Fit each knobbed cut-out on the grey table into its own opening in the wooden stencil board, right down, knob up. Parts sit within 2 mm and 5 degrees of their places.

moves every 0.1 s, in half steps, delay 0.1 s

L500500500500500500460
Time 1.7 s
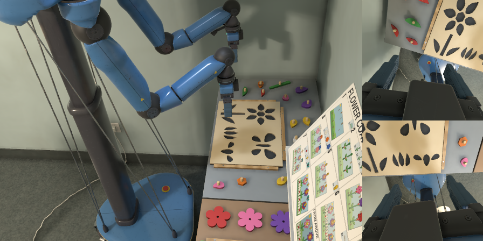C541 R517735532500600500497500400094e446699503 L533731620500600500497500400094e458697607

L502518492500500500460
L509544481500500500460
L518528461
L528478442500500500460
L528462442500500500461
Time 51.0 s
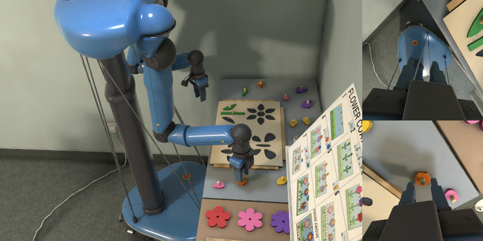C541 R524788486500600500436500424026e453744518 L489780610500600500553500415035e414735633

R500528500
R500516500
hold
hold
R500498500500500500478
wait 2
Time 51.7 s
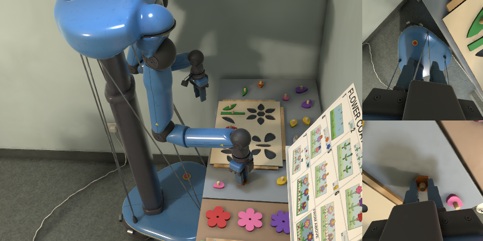C541 R524792486500600500436500424021e452744518 L490780610500600500553500415035e414735633

R500500500
hold
hold
hold
hold
R500478500
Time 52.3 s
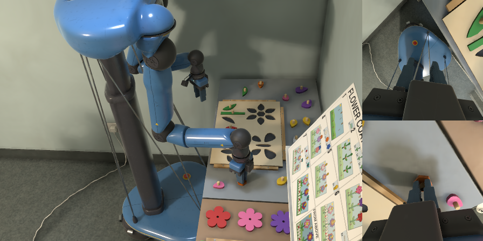C541 R524792486500600500436500424010e452744518 L490780610500600500553500415035e414735633

R502456502
R507448520500498502500
R514454543500496502500
R527474574500492500500
R536492600500490500500
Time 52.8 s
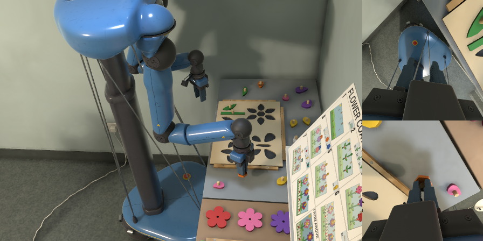C541 R526782491500600500437500423010e453744517 L490780610500600500553500415035e414735633

R541498611502490500500
R542500613502492500500
R540502613502492500500
R540500613502490498500
R540500613502490498500
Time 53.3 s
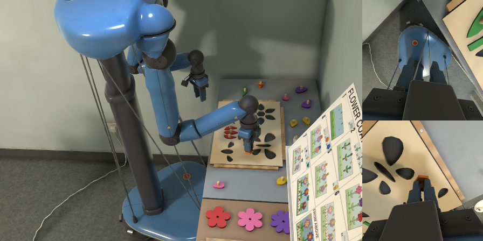C541 R536781520499600499444499417010e460745513 L490780610500600500553500415035e414735633

R541500611502490500500
R543500612502490500500
R542500613502490500500
R542500613502490500500
R540500613502490498500
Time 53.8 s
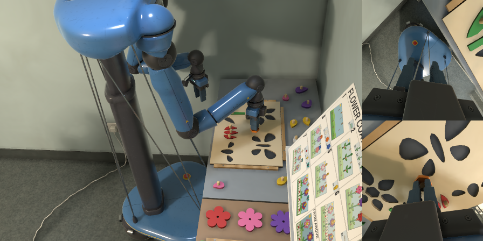C541 R548781552500600499452499412010e478743520 L490780610500600500553500415035e414735633

R540500613502490498500
R541500607502492500500
R532506583502494500500
R520514557502494498500
R511524526 L500500500
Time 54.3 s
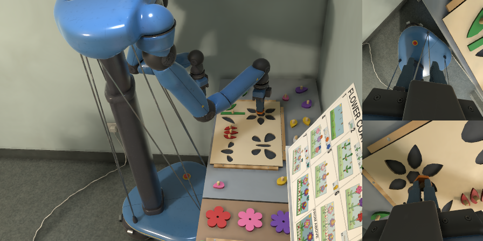C541 R558782580499600499460499409010e494736535 L490780610500600500553500415035e414735633

R505530507
R500520500
R500506498
hold
R500500500
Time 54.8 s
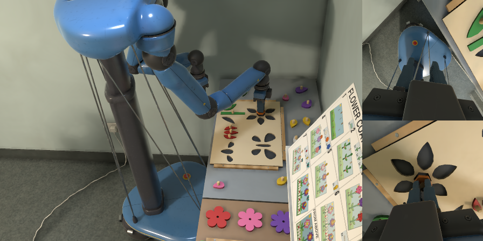C541 R559787584500600500461500408010e495735537 L490780610500600500553500415035e414735633

R500502500
R500506500
R500512498
R500512500
R500510500
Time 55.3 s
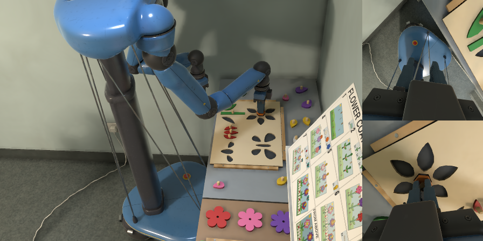C541 R559789584500600500461500408010e495735537 L490780610500600500553500415035e414735633

R500508500
R500508500
R500506500
hold
hold
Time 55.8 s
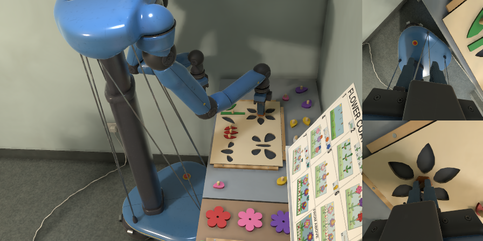C541 R559791584500600500461500408010e495735537 L490780610500600500553500415035e414735633

R500500500500500500510
hold
hold
hold
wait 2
R500478500
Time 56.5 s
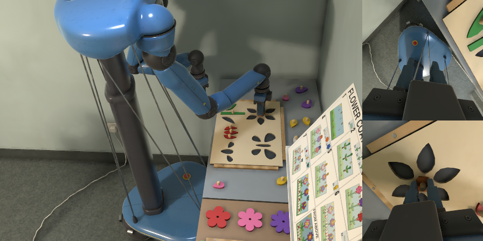C541 R559791584500600500461500408020e495735537 L490781610500600500553500415035e414735633

R503458496500500500514
R515456484
R532468469
R554482449
R574494430500502500500
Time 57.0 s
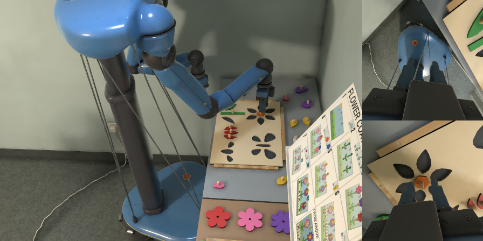C541 R563783580500600500461500408034e497735536 L490780610501600500553500415035e414735633

R584500422
R584500420500502500500
R582500419
R582500421498502500500
R584500422
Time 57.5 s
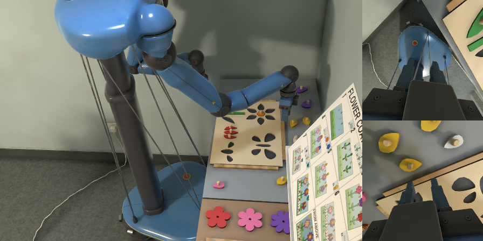C541 R585782559500600501460500409034e510729531 L490781610500600500553500415035e414735633

R579504425
R560512442500502498500
R540516461
R520510481
hold
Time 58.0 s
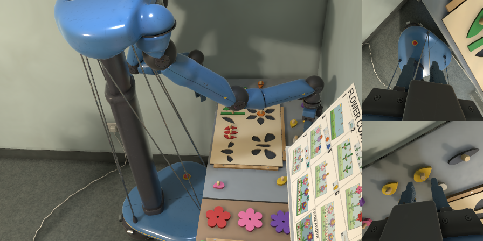C541 R603785542500600500458500409034e525718526 L490781610500600500553500415035e414735633

R500500500
hold
R500502500500500500495
R500516500
R500528502500500500487
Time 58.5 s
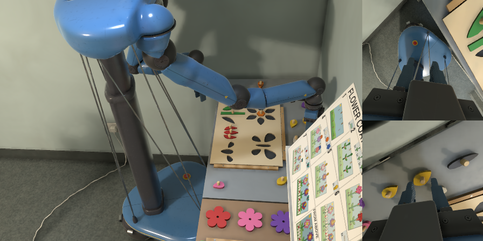C541 R604785541500600500458500409034e526718526 L490781610500600500553500415035e414735633

R498530502
R500526500
R500516500
hold
hold
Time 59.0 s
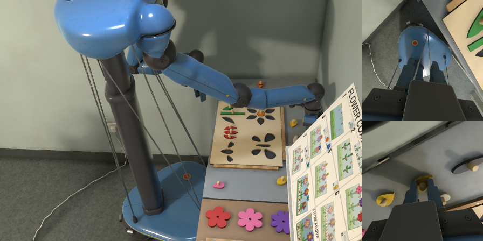C541 R604792541500600500458500409021e528716526 L490781610500600500553500415035e414735633

R500498500500500500478
hold
hold
hold
hold
hold
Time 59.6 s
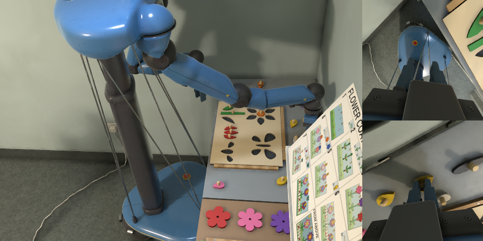C541 R604792541500600500458500409011e528716526 L490781610500600500553500415035e414735633

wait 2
R500478500
R498456502
R485448514500492500500
R466454530500480500500
R443472555500464502500
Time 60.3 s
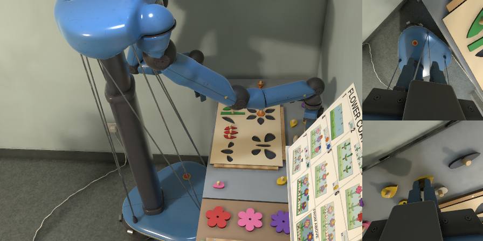C541 R603785542500600500460500408010e525719526 L490781610500600500553500415035e414735633

R425492576500452502500
R418502582500446500500
R418502582500446500500
R416500582500446502500
R421502577500448502500
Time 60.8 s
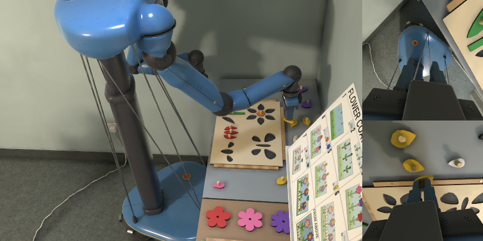C541 R583781562501600500503500400010e509730532 L490781610500600500553500415035e414735633

R438508560500460502500
R458516539500474502500
R480524519502486500500
R495532505
R500522500
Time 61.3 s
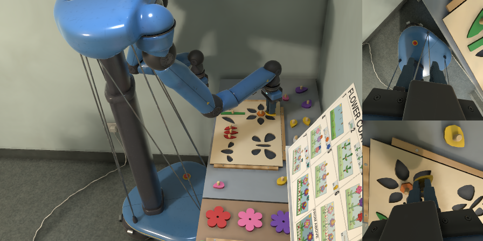C541 R569784576500600500535500406010e500733536 L490781610500600500553500415035e414735633

hold
hold
hold
hold
R502506500
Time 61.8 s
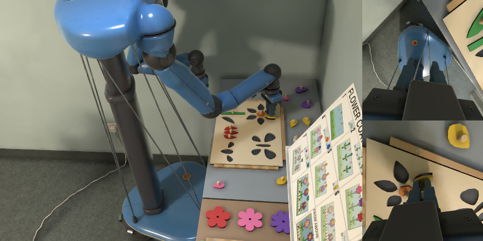C541 R569787576500600500535500407010e500734535 L490781610500600500553500415035e414735633

R502512500500502500500
R500512500
R500508500
R500508500
R500508500
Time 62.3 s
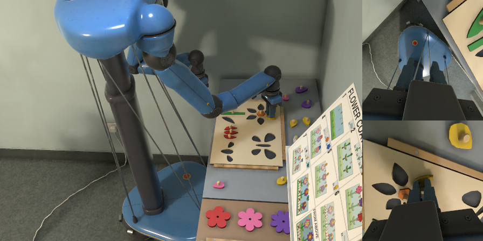C541 R569790576500600500535500406010e500734535 L490781610500600500553500415035e414735633

R500506500
hold
hold
R500502500500500500510
hold
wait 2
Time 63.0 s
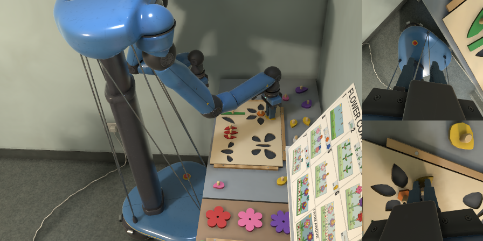C541 R569791576500600500535500406010e500734535 L490780610501600500553500415035e414735633

hold
hold
hold
hold
R500476500
R501456496500500500514
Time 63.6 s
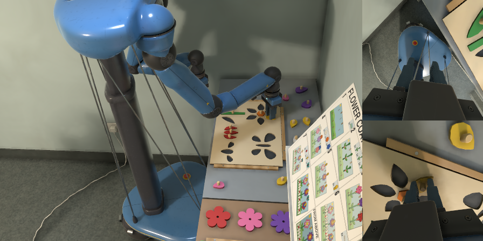C541 R569791576500600500535500406020e500734535 L490781610500600500553500415035e414735633

R506456479500502500500
R513468454500506500500
R521484420500512500500
R528496393500516502500
R530500381500518502500
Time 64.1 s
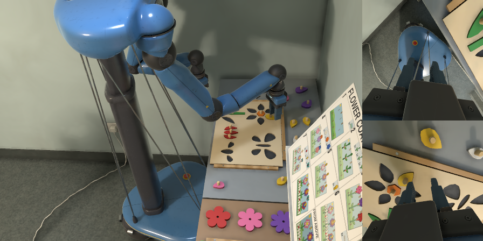C541 R573782562500600500528500404034e500735531 L490781610500600500553500415035e414735633

R532500380498518500500
R532500380498516500500
R532500382498516500500
R532498382498518500500
R532498380500518500500
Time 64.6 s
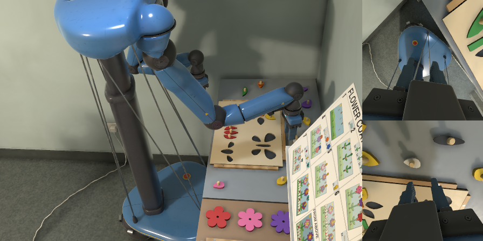C541 R582782529500600500512500401034e503735520 L490781610500600500553500415035e414735633

R532500380500518500500
R532500382498518500500
R532500382498516500500
R532498382498516498500
R532500382498518498500
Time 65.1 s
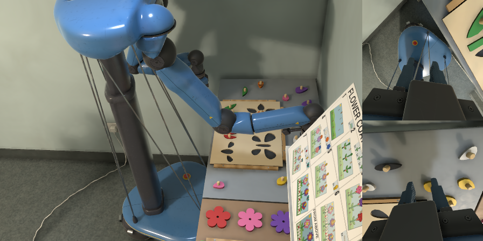C541 R591782495500600500495500400034e511730508 L490781610500600500553500415035e414735633

R531504386500518500500
R523512411500512500500
R515518442498508500500
R507512473
R503502494
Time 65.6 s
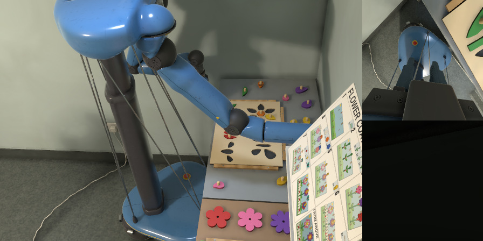C541 R597785471499600500483500401034e521721495 L490780610500600500553500415035e414735633

hold
hold
hold
hold
R500514500500500500495
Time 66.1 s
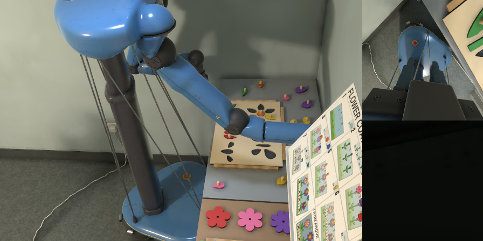C541 R597785471500600500483500401034e521721495 L490780610500600500553500415035e414735633

R500528500500500500487
R502532500
R502526500
R500516500
hold
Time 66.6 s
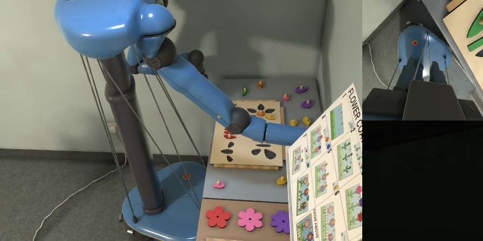C541 R597792471500600500483500401021e522720495 L490781610500600500553500415035e414735633

hold
R500498500500500500479
hold
hold
hold
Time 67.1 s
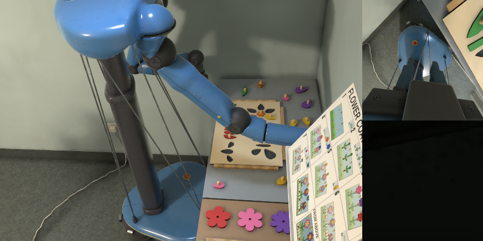C541 R597792471500600500483500401010e522720495 L490781610500600500553500415035e414735633

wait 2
R498478502
R495456503
R486448512500490500500
R471454525500476500500
R447474545500458500500
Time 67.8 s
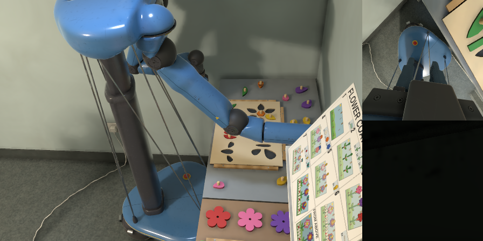C541 R596785472500600500486500401010e519723496 L490781610500600500553500415035e414735633

R428492562502444500500
R419500566502438502500
R418502568500438502500
R418502568500438502500
R418502568500436502500
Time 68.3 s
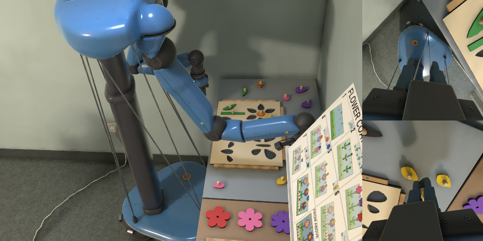C541 R577781488501600500535499406010e500736505 L490780610500600500553500415035e414735633

R418502568502436502500
R418502568502436502500
R420502569502436500500
R421502567502438500500
R419500566500438500500
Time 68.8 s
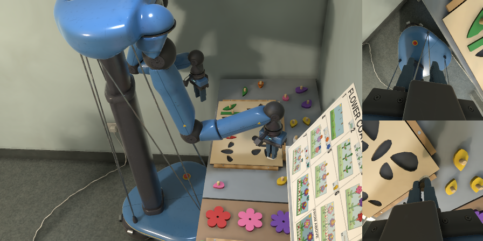C541 R555781507501600500583499443010e478743512 L490781610500600500553500415035e414735633

R418500568500438502500
R420502569502438502500
R421502567502436500500
R419502566502436500500
R423502565502440502500
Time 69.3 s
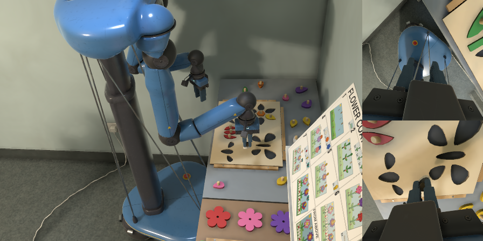C541 R533781525501600500600499500010e456744512 L490781610500600500553500415035e414735633

R440508550500454502500
R459516533500470500500
R481526517502484500500
R495532505
R500522500
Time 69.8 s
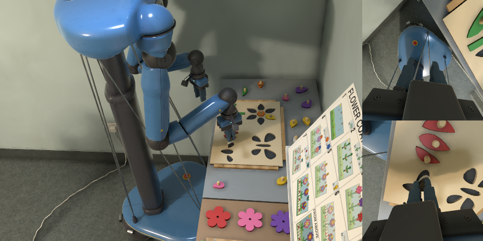C541 R518784537500600500593500537010e446743506 L490780610500600500553500415035e414735633

hold
hold
hold
R502506500
R502512500
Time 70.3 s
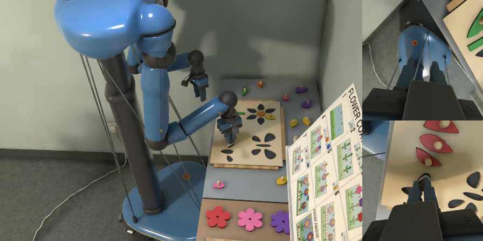C541 R518787537500600500593500537010e446743506 L490780610500600500553500415035e414735633

R502512500
R500508500
R500508500
R500510500
hold
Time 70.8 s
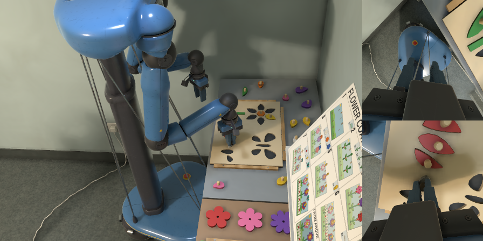C541 R519791537500600500593500537010e446743506 L490781610500600500553500415035e414735633

hold
R500502500500500500510
hold
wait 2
R500500500
hold
